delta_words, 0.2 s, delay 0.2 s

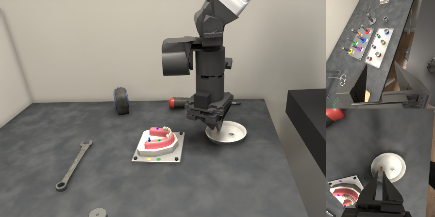R 93 343 565, -3 100 -3, 86 1 -51, 13. L 158 164 -124, -45 70 55, 89 34 30, 75. Camera 370, -4 45 89, 100 9 0

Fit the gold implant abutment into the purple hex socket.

R right 1 down 2 near 1 tipaway 0
